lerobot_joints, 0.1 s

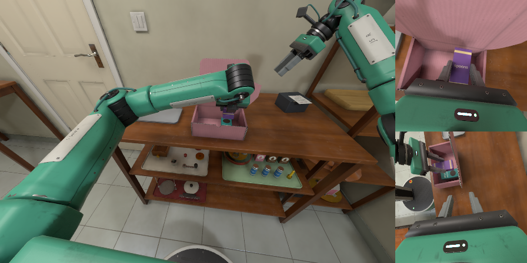R joints 98 30 -56 54 -76 108 -54, 721 -230 251, 1 55 -83, 100 -1 0, 40. L joints 93 11 -77 97 -126 98 78, 645 -51 113, 64 0 -76, 0 -100 -1, 43. Torso joints 401. Base. Head 8 40. Camera 140 10 401, 75 11 -65, 14 -99 0
{"right_j1.pos": 98.4, "right_j2.pos": 29.9, "right_j3.pos": -56.3, "right_j4.pos": 54.5, "right_j5.pos": -75.6, "right_j6.pos": 107.7, "right_j7.pos": -53.6, "right_grip.pos": 36, "left_j1.pos": 93.1, "left_j2.pos": 11.2, "left_j3.pos": -76.6, "left_j4.pos": 97.0, "left_j5.pos": -126.0, "left_j6.pos": 98.2, "left_j7.pos": 78.5, "left_grip.pos": 39, "t1.pos": 400.7, "forward.pos": 0.0, "left.pos": 0.0, "turn_left.pos": 0.0, "pan.pos": 8.1, "tilt.pos": 40.0}

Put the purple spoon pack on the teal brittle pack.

{"right_j1.pos": 98.4, "right_j2.pos": 29.9, "right_j3.pos": -56.2, "right_j4.pos": 54.5, "right_j5.pos": -75.6, "right_j6.pos": 107.7, "right_j7.pos": -53.6, "right_grip.pos": 36, "left_j1.pos": 92.4, "left_j2.pos": 10.1, "left_j3.pos": -77.3, "left_j4.pos": 96.3, "left_j5.pos": -127.0, "left_j6.pos": 97.4, "left_j7.pos": 79.0, "left_grip.pos": 34, "t1.pos": 400.8, "forward.pos": 0.0, "left.pos": 0.0, "turn_left.pos": 0.0, "pan.pos": 8.1, "tilt.pos": 40.1}
